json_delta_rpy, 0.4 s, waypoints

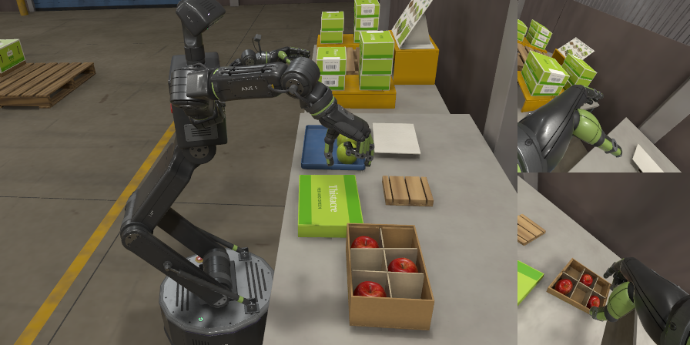R 351 -672 1183, 0 1 -100, 97 -23 0, 43, tips 15 7 124, 15 87 125, 6 43 74, -10 40 66, -21 39 60. L 448 398 1090, 79 -57 -22, -61 -77 -18, 96, tips 15 12 123, 21 -106 124, 4 -106 125, -13 -107 122, -28 -104 102. Base. Camera 77 -1564 1693, 7 86 -50, 99 -11 -5

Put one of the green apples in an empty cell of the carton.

{"right": {"position": {"x": -11.2, "y": 15.7, "z": -25.2}, "rotation": {"roll": 13.4, "pitch": -2.1, "yaw": -4.4}, "thumb": {"thumb_x": -0.4, "thumb_y": 0.3, "thumb_z": 0.0}, "index": {"index_x": 0.2, "index_y": -0.5, "index_z": 0.0}, "middle": {"middle_x": 0.0, "middle_y": 0.1, "middle_z": -0.5}, "ring": {"ring_x": -0.1, "ring_y": -0.1, "ring_z": -0.3}, "little": {"little_x": 0.3, "little_y": 0.0, "little_z": 0.0}}, "left": {"position": {"x": -0.2, "y": 0.0, "z": 0.2}, "ring": {"ring_x": 0.0, "ring_y": -0.1, "ring_z": 0.0}}, "base": {"forward": -0.1, "left": -0.2, "turn_left": 0.0}}
